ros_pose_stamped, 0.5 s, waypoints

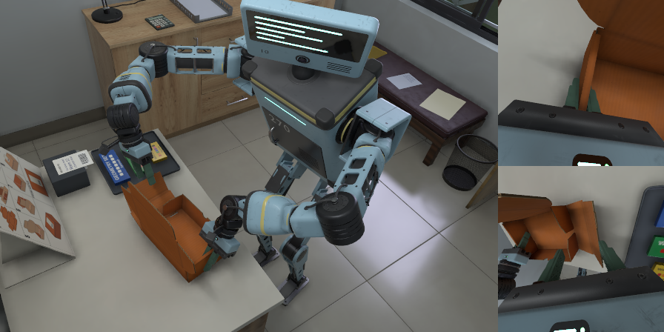R 551 -191 136, 0 38 -93, 0 -93 -37, 65. L 560 116 22, 54 2 -84, 2 -100 -1, 9. Base. Camera 955 610 1081, -52 -48 -71, -73 68 8
right_pose: {position: {x: 0.5510, y: -0.1911, z: 0.1355}, orientation: {x: -0.982, y: 0.001, z: 0.002, w: 0.191}}
right_gripper: {position: 0.0650}
left_pose: {position: {x: 0.5603, y: 0.1160, z: 0.0224}, orientation: {x: -0.960, y: -0.008, z: -0.280, w: 0.006}}
left_gripper: {position: 0.0090}
base: {forward: 0.0000, left: 0.0000, turn_left: 0.000}

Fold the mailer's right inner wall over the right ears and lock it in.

right_pose: {position: {x: 0.5512, y: -0.2623, z: 0.0790}, orientation: {x: -0.933, y: 0.000, z: 0.003, w: 0.360}}
right_gripper: {position: 0.0661}
left_pose: {position: {x: 0.5625, y: 0.1195, z: 0.0080}, orientation: {x: -0.952, y: -0.005, z: -0.305, w: 0.010}}
left_gripper: {position: 0.0000}
base: {forward: -0.0001, left: 0.0000, turn_left: 0.000}
